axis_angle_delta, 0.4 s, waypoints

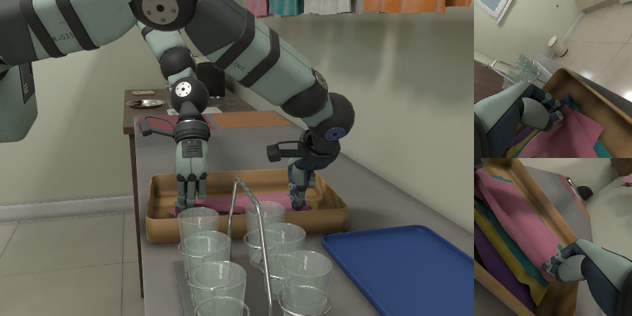R 573 -203 31, 0 0 -100, 15 99 0, 0, tips 13 41 102, 19 38 104, 5 42 104, -8 36 47. L 379 -171 33, 0 -1 -100, 16 99 -1, 0, tips 14 -30 103, 20 -39 104, 5 -34 103, -9 -36 47. Base. Camera 254 -877 342, 28 91 -29, 96 -29 0

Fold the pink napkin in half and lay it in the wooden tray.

right position: 0.2 1.6 2.4; rotation: -1.00 -0.06 -0.06 0.1; thumb: 0.4 2.3 -1.5; index: -0.5 -1.2 -0.7; middle: -0.1 -1.1 -0.8; ring: 0.0 0.0 0.0
left position: 0.2 1.5 2.5; rotation: -0.08 1.00 0.02 0.5; thumb: 0.2 -2.6 -1.2; index: -0.6 1.4 -0.8; middle: -0.2 1.0 -0.7; ring: 0.0 0.0 0.0
base: 0.0 0.0 0.0
